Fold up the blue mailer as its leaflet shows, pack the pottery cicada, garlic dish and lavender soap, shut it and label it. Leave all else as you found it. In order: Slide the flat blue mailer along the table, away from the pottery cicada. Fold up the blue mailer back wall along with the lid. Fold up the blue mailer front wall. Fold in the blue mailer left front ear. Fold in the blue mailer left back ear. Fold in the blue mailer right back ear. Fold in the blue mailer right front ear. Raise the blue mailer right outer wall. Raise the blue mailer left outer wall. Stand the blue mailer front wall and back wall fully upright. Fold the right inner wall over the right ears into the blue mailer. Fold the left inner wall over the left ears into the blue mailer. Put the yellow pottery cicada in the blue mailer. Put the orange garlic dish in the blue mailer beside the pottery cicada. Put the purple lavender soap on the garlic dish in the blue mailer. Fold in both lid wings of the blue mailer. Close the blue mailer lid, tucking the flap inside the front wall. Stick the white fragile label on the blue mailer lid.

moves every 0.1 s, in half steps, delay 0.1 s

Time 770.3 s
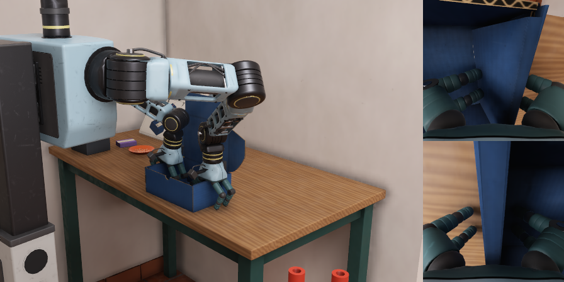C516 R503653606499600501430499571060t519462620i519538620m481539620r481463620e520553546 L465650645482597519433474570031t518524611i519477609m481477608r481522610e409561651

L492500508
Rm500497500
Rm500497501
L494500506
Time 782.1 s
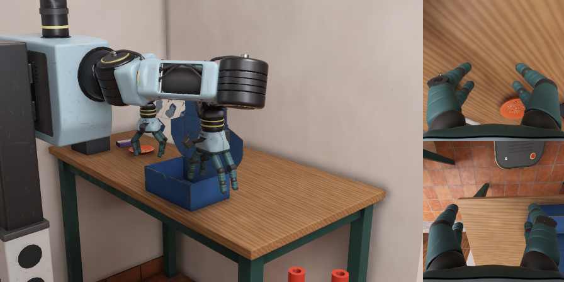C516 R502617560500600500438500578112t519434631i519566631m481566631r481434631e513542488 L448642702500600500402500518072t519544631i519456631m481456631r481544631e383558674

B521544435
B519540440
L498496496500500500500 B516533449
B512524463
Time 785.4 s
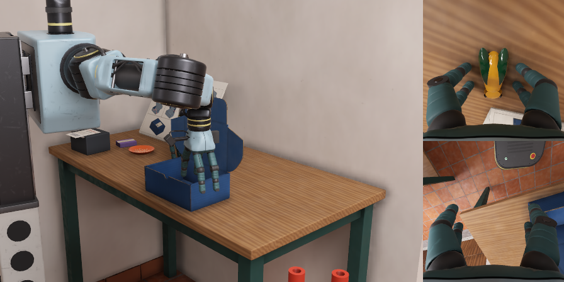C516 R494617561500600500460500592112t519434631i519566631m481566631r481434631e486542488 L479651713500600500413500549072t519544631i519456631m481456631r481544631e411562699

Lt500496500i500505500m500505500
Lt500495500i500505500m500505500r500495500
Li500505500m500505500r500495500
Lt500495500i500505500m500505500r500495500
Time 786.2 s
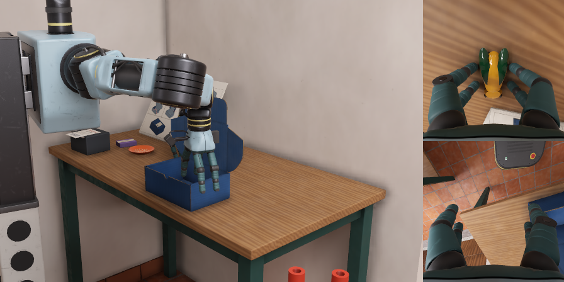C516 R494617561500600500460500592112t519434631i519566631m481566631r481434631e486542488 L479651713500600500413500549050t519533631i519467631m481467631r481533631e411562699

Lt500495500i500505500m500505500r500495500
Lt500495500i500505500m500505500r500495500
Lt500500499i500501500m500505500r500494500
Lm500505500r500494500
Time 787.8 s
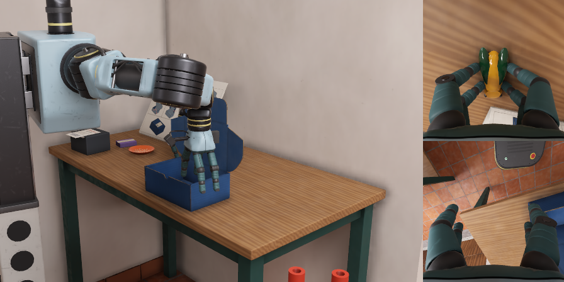C516 R494617561500600500460500592112t519434631i519566631m481566631r481434631e486542488 L479650713499600500413500549041t519528631i519471631m481478631r481521631e411562699

L498442498
L498452500
hold
hold
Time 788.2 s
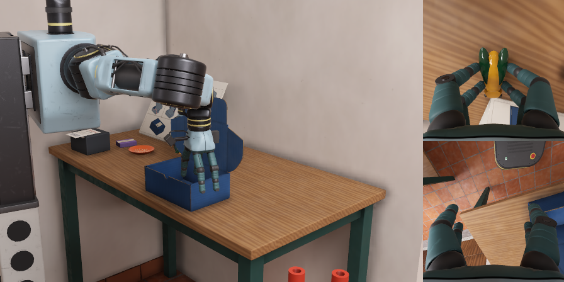C516 R494617561500600500460500592112t519434631i519566631m481566631r481434631e486542487 L479642713500600500413500549041t519528631i519471631m481478631r481521631e409558701

hold
hold
hold
L496458498
L492420494e478460514
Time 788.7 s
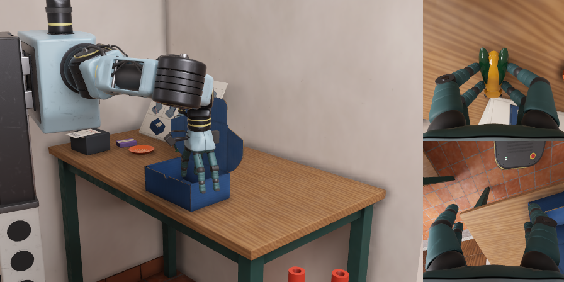C516 R494617561500600500460500592112t519434631i519566631m481566631r481434631e486542488 L479641713500600500413500549041t519528631i519471631m481478631r481521631e408557701

L474406480500502498500e456452524
L448420464500504500500e438458526
L420446444500506500500e416468526
L402464430498508500500
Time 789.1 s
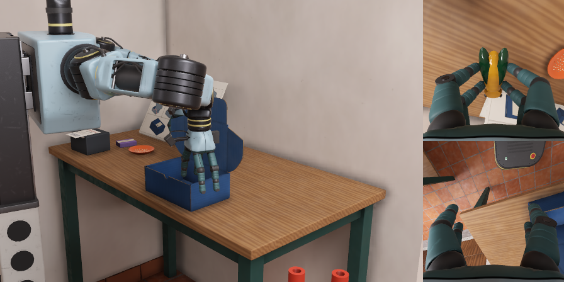C516 R494617561500600500460500592112t519434631i519566631m481566631r481434631e486543487 L475629711500600500413500550041t519528631i519471631m481478631r481521631e402551705

L394480418498510502500
L396486410498510502500
L406490400498510502500
L420492390498510502500
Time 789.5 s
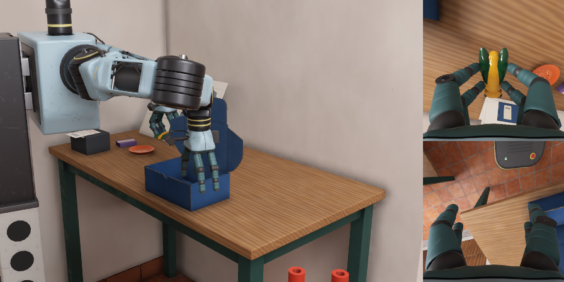C516 R494617561500600500460500592112t519434631i519566631m481566631r481434631e486543487 L459624698501600501416500554041t519528631i519471631m481478631r481521631e385548708

L438496382498510502500
L456498376498510502500
L484500376498510502500e546502500
L512500380498512502500e582500496
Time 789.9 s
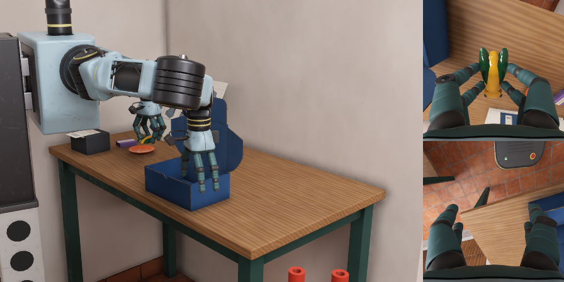C516 R494617561500600500460500592112t519434631i519566631m481566631r481434631e486542487 L448623679501600501419500559041t519528631i519471631m481478631r481521631e380548708

L544498386498512500500
L568500390498510500500
L582500392498510500500
L588498392500510500500
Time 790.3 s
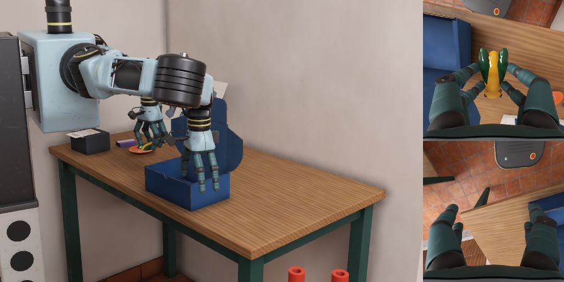C516 R494617561500600500460500592112t519434631i519566631m481566631r481434631e486542488 L453623660500600500423500564041t519528631i519471631m481478631r481521631e396549706

L590498392500510498500e632506438
L590498392498510498500
L590498392498510498500
L590498394498510498500
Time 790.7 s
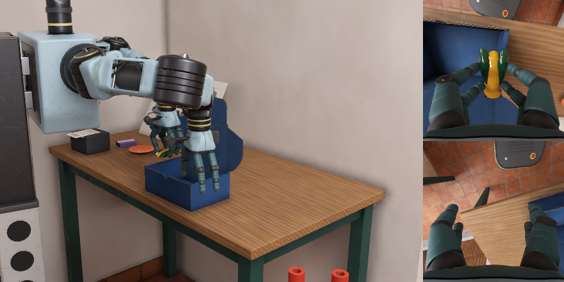C516 R494617561500600500460500592112t519434631i519566631m481566631r481434631e486542488 L469623642499600501427499568041t519528631i519471631m481478631r481521631e419551697

L590498394498510498500
L584498400500510498500
L558498428
L530498462
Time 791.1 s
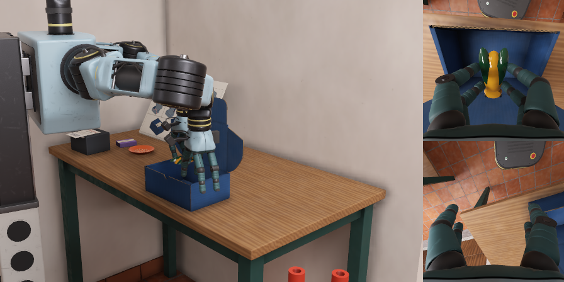C516 R495617561500600500460500592112t519434631i519566631m481566631r481434631e486542488 L485623624499600500431499573041t519528631i519471631m481478631r481521631e436553681

L508498488
hold
L498498500498500498500
L498498500
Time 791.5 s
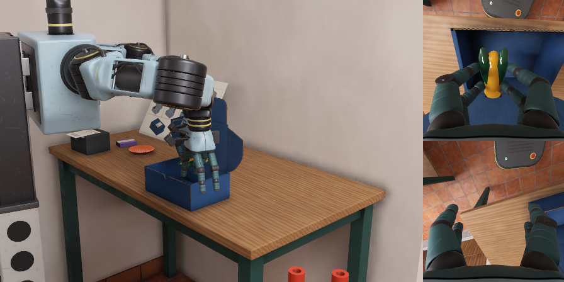C516 R494617561500600500460500592112t519434631i519566631m481566631r481434631e486542488 L489623619500600501432499574041t519528631i519471631m481478631r481521631e439554676

L498516500
L498546502e500516494
L496574504e500528490
L498590504
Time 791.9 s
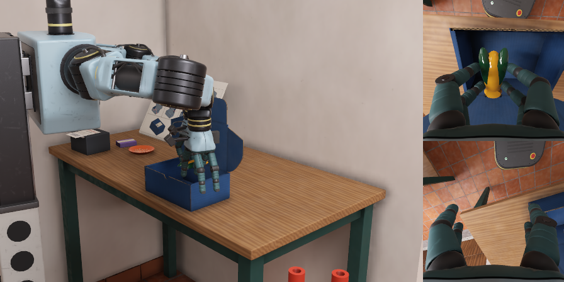C516 R495617561500600500460500592112t519434631i519566631m481566631r481434631e486542487 L489626619500600500432500574041t519528631i519471631m481478631r481521631e439555676

L496594502
L498592502
L496580500
L496560502
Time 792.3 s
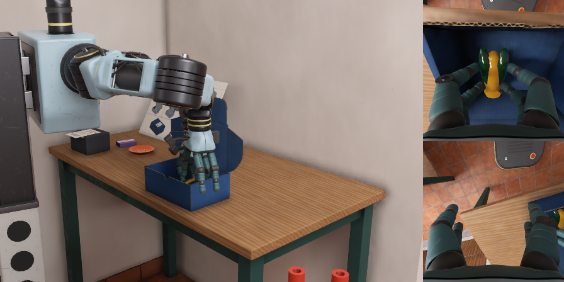C516 R495617561500600500460500592112t519434631i519566631m481566631r481434631e486542488 L489641620500600500432500573041t519528631i519471631m481478631r481521631e439562673

L498536502
hold
L498504500
Li500520494r500481493
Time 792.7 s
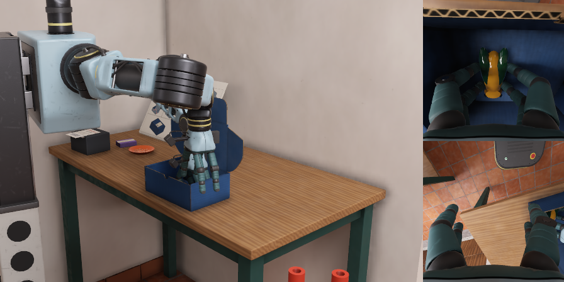C516 R495617561500600500460500592112t519434631i519566631m481566631r481434631e486542488 L489650620500600500432500573041t519528631i519471631m481478631r481521631e439567671

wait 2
Lt500494499i500510498m500510497r500490497
Lt500499500i500499500m500499500r500499500
Lt500502500i500498500m500498500r500502500
Lt500504500i500496500m500496500r500504500
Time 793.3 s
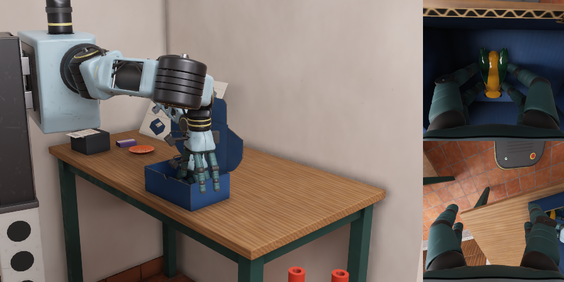C516 R495617561500600500460500592112t519434631i519566631m481566631r481434631e486542488 L489650620500600500432500574042t519529631i519470631m481478631r481522631e439567671

Lt500511500i500491500m500486500r500516500
Lt500515500i500486500m500481500r500520500
Lt500509500i500491500m500485500r500516500
Lt500503500
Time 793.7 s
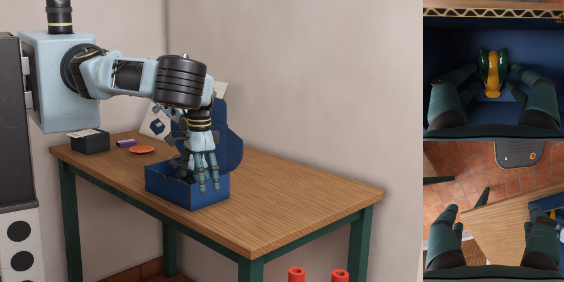C516 R495617561500600500460500592112t519434631i519566631m481566631r481434631e486542488 L489650620500600500432500573061t519539631i519462631m481466631r481534632e439567671

hold
Lr500501500
L498476502
L498436502
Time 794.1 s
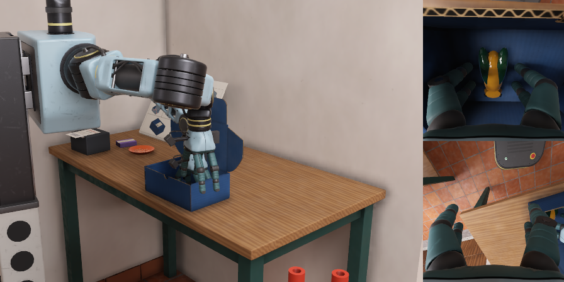C516 R494617561500600500460500592112t519434631i519566631m481566631r481434631e486542488 L489650620500600500432500574068t519542631i519458631m481458631r481542631e439567671

L498396500e504444524
L496376500
L486382510500494500500
L466402528500484500500
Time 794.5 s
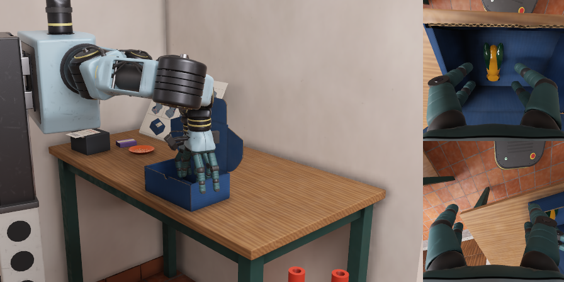C516 R495617561500600500460500592112t519434631i519566631m481566631r481434631e486542488 L489633620501600500432501573068t519542631i519458631m481458631r481542631e439560674

L438432554500468502500
L408462578500454502500
L388484596500444502500e404486598
L378496604500438502500e386486598
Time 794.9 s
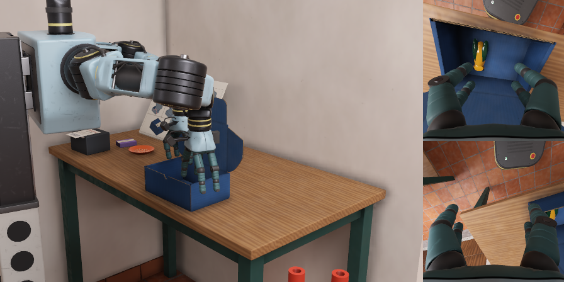C516 R495617561500600500460500592112t519434631i519566631m481566631r481434631e486542488 L478622629501600500419501559068t519542631i519458631m481458631r481542631e432553685

L376500606500436502500e372486590
L374500604500436502500
L376500604500436502500
L378500606500434502500
